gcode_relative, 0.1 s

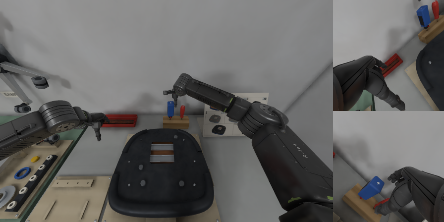R 670 -50 1042, 6 1 -100, 99 9 6, 71, tips 13 0 105, 17 82 106, 3 85 105, -10 82 102, -24 82 89. L 450 278 1052, 0 0 -100, -100 0 0, 61, tips 13 11 103, 13 -89 104, 5 -37 63, -9 -34 56, -18 -33 50. Base. Head 0 42. Camera 137 0 1444, 74 0 -67, 0 -100 0

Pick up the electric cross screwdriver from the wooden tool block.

T1 G91 G1 X5.6 Y5.4 Z-13.8 A0.0 B0.4 C0.2 S66.0
T1 M100 (thumb) 0.0 4.4 0.5
T1 M100 (index) 0.0 -2.4 0.4
T1 M100 (middle) 0.0 -1.6 -0.1
T1 M100 (little) 0.0 -1.2 0.0
T2 G91 G1 X0.1 Y0.5 Z-0.2 A0.0 B0.0 C0.0 S60.4
